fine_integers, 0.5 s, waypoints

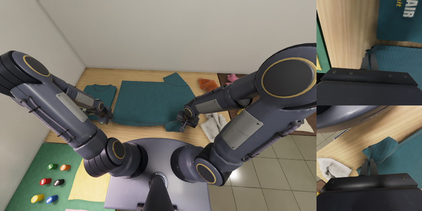R 270 -142 907, 0 0 -100, 41 91 0, 5. L 307 361 818, 0 0 -100, 100 0 0, 5. Base. Head 3 60. Camera 38 4 1544, 49 2 -87, 5 -100 0
27035,-14199,90676,-6638,-30670,12,494,30743,36141,81768,22259,22151,-15,458,0,0,0,513,10524

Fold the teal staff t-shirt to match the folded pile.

30806,-13786,92051,-5636,-30275,105,689,32573,36345,82629,22829,22468,-931,655,-2,5,-1,542,10516
